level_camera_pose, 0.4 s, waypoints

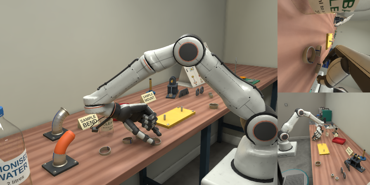R 47 495 967, 73 60 -34, 42 0 91, 34, tips 21 29 177, 21 105 178, 9 62 105, -14 57 94, -31 55 85. Base. Camera 525, -1 29 96, 100 4 0
R512624492573560466542500591034t500500500i500500500m500500500r500500500l500500500 B500500500

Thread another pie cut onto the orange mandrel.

R512628492573560467542500591033i500499500r499500499l501501499 B500501500
